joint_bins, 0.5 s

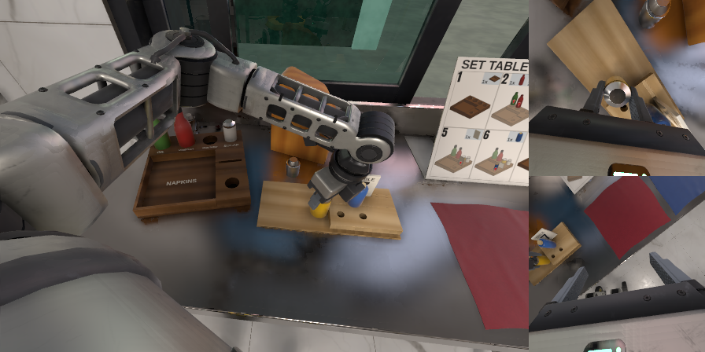R joints 131 72 -112 139 -92 82 -114, 365 -247 255, 43 0 -90, 0 -100 0, 110. L joints 87 23 -104 96 77 -86 142, 447 104 57, 9 22 -97, 92 -40 0, 41. Torso joints 471. Base. Head 32 47. Camera 107 43 474, 58 37 -73, 54 -84 0

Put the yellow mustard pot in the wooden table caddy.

127 128 127 128 127 127 129 255 142 158 131 149 137 120 125 81 130 128 128 128 128 128
